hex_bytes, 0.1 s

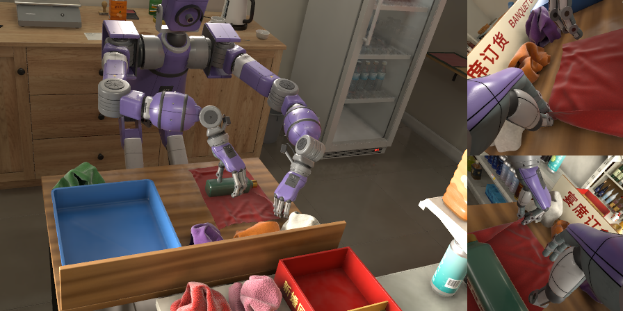R 122 849 1218, -1 100 0, 76 0 -65, 64, tips 15 8 124, 21 86 126, 4 86 126, -12 87 122. L 286 909 1191, 0 100 0, 50 0 87, 0, tips 14 -39 125, 19 -50 125, 5 -48 126, -12 -46 122. Base. Camera 927, 8 52 85, 99 -16 0

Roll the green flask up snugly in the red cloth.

7DE81F7FA7E87FE7E4569800800800800800800800800800800800800800800800800800800FFF800800800800800800800800800800800800800800800
